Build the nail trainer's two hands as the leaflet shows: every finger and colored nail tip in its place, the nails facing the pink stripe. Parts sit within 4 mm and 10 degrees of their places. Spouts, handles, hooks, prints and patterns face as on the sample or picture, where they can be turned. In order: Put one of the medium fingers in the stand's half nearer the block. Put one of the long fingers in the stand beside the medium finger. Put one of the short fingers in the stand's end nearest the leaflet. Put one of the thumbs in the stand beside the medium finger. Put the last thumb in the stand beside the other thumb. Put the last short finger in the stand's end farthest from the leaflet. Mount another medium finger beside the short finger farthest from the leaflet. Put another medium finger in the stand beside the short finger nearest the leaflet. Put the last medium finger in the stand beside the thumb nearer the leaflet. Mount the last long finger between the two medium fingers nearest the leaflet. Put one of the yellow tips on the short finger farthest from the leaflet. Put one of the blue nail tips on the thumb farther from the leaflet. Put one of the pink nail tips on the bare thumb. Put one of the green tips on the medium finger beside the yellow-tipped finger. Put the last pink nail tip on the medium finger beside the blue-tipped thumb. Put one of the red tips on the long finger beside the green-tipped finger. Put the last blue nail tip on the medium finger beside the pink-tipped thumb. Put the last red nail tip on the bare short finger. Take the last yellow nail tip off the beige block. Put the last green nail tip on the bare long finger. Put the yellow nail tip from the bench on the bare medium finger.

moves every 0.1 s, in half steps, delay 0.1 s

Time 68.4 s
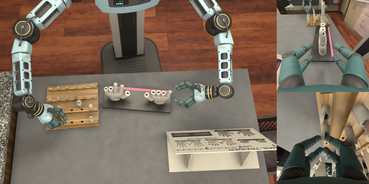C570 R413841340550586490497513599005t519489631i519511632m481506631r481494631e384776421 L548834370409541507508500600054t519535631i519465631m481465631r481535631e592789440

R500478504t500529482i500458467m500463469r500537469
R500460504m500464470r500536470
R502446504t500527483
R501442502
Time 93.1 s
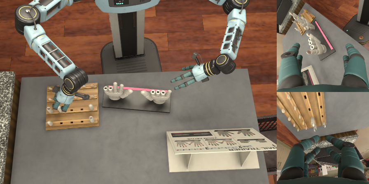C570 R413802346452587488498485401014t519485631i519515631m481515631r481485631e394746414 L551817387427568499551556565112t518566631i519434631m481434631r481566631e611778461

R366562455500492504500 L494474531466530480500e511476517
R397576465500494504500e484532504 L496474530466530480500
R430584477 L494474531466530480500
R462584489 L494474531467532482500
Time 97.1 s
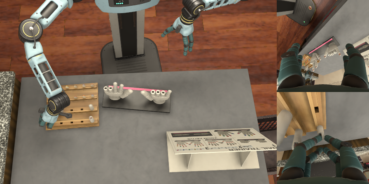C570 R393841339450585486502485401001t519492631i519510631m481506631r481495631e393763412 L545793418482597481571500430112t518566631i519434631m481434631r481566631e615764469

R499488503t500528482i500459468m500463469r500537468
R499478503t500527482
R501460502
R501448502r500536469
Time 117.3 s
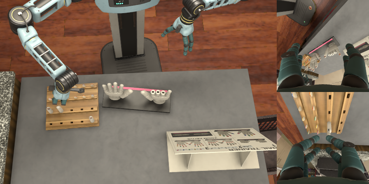C570 R408819360461592507506509401015t519484631i519516631m481515631r481485631e386755419 L545793418481596481571500430112t518566631i519434631m481434631r481566631e615764469

R397552470512490505500
R424544478506492503500
R448536485
R469526494
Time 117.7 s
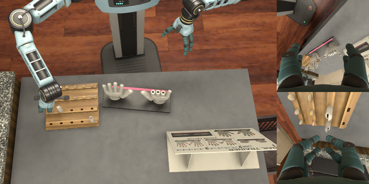C570 R393827356460591510510515402015t519484631i519516631m481515631r481485631e385758419 L545793418482597481571500430112t518566631i519434631m481434631r481566631e615764469

R485518497
R494510501500500500500
R498504501
hold
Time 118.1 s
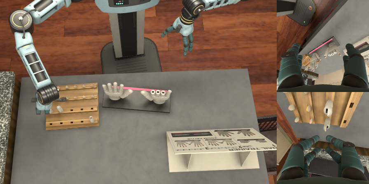C570 R391829356459591510510515402015t519484631i519516631m481515631r481485631e385759419 L545793418482597481571500430112t518566631i519434631m481434631r481566631e615764469

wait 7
R502498504
hold
hold
hold
R501510502500502500500
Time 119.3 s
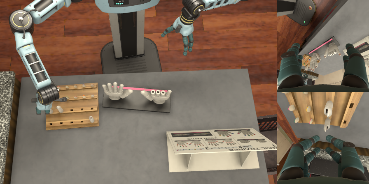C570 R391829356459591510510515402015t519484631i519516631m481515631r481485631e385759419 L545793418482597481571500430112t518566631i519434631m481434631r481566631e615764469

R503522501498504501500
R503534501
R501538502
R501534502500502500500
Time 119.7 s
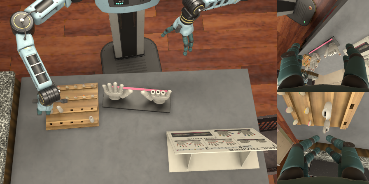C570 R392834355459591510509515402015t519484631i519516631m481515631r481485631e386761418 L545793418482597481571500430112t518566631i519434631m481434631r481566631e615764469

R501526502t500505500i500495500m500495500r500505500
R501516502
Rt500505500m500495500r500506500
Rt500505500i500495500m500495500r500506500
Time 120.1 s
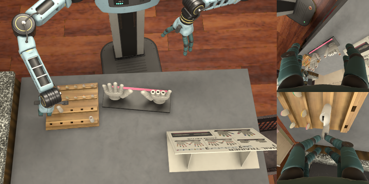C570 R392838355459591511508515401006t519489631i519512631m481511631r481489631e387762417 L545793418482597481571500430112t518566631i519434631m481434631r481566631e615764469

R499500503t500505500i500495500m500495500r500505500
Rt500499500i500500499m500495500r500505500
Rt500505498i500492497m500493497r500508497
Rt500516491i500475486m500478486r500523486
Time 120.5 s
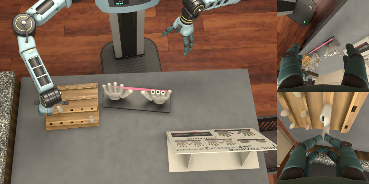C570 R392838355459591511508515401004t519490631i519511631m481507631r481494632e387762417 L545793418482597481571500430112t518566631i519434631m481434631r481566631e615764469

R499498503t500526484i500463474m500465473r500535472
R501490502t500528482i500461469m500463469r500537468
R502478504
R501462502t500526483e499482503
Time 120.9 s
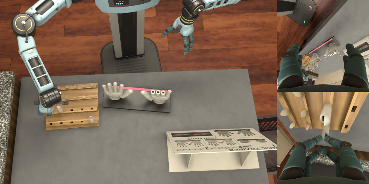C570 R392837355459591511508515401000t519492630i519509630m481505630r481496630e386762417 L545793418482597481571500430112t518566631i519434631m481434631r481566631e615764469

R499448503
R499442503
R501444502
R502460504
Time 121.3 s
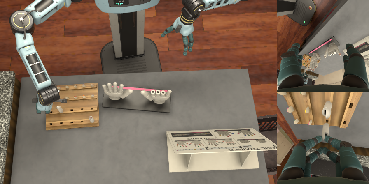C570 R392828356460591510508515401000t519493630i519509630m481505630r481496630e385758418 L545793418482597481571500430112t518566631i519434631m481434631r481566631e615764469

R501478502
hold
hold
hold
hold
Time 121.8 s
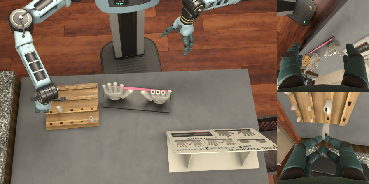C570 R392826355459591511508515401000t519493630i519509630m481505630r481496630e385758419 L545793418482597481571500430112t518566631i519434631m481434631r481566631e615764469

hold
R502478504
R506454503497502499500
R532430508495510498500
R561420515489522497500
R587426521481540494500
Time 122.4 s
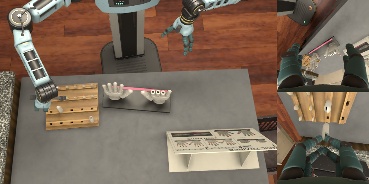C570 R394819356460591510506513401000t519493630i519509630m481505630r481496630e385755419 L545793418482597481571500430112t518566631i519434631m481434631r481566631e615764469

R603438526475556491500
R606456526474566489500e516478491
R604468527473570488500
R601476527474572487500
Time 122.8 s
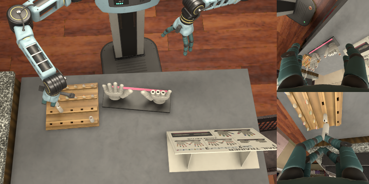C570 R410809359467594508477500403000t519493630i519509630m481505630r481496630e387752419 L545793418482597481571500430112t518566631i519434631m481434631r481566631e615764469

R601480527474574487500
R603484526476574486500
R605486525478576485500
R605488525480576484500
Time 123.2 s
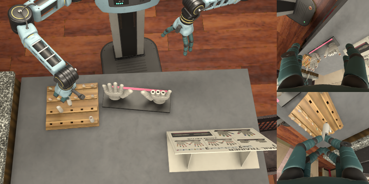C570 R426806362476597506440490420000t519493630i519509630m481505630r481496630e389750417 L545793418482597481571500430112t518566631i519434631m481434631r481566631e615764469

R607490524481576483500
R608492523484574484500e534488479
R608492523486576483500e537484480
R609492520488576482500
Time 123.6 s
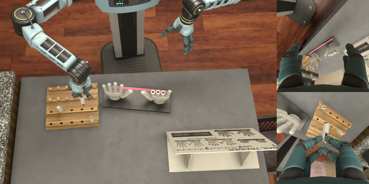C570 R444805366486599503412489453000t519493630i519509630m481505630r481496630e394748414 L545793418482597481571500430112t518566631i519434631m481434631r481566631e615764469

R610494517488576482500
R609494516490576482500
R609494516492576481500
R608494514496576480500
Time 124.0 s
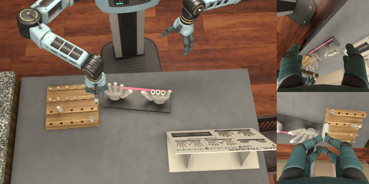C570 R462804368496600500400496494000t519493630i519509630m481505630r481496630e401746410 L545793418482597481571500430112t518566631i519434631m481434631r481566631e615764469

R610496513497576479500
R609496511499576478500t500525484i500461468e556490481
R609496511500576479500
R607496508502576478500
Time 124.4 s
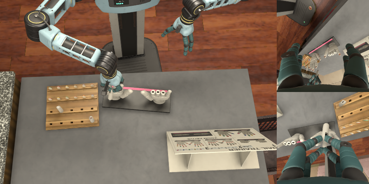C570 R480803369507600498407507535000t519493630i519509630m481505630r481496630e410745407 L545793418482597481571500430112t518566631i519434631m481434631r481566631e615764469

R607496508504576477500
R606498506505576477500
R603498505508576477500
R602498503510576476500
